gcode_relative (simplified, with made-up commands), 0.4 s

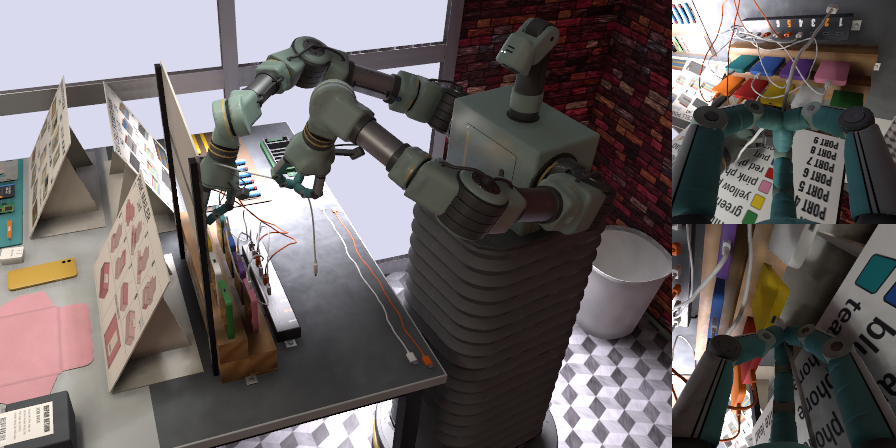R 672 -221 258, 30 -5 -95, 91 -29 30, 0, tips 0 -8 146, 7 4 147, -7 4 147. L 537 -64 387, 10 -43 -90, -25 86 -44, 0, tips 0 7 134, 7 -4 134, -6 -5 134. Base. Camera 1034 944 1116, -41 -70 -59, -87 49 3

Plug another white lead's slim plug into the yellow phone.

T1 G91 G1 X-0.4 Y-3.4 Z-7.0
T2 G91 G1 X0.0 Y0.0 Z0.0 A0.0 B0.0 C0.0 S0.5
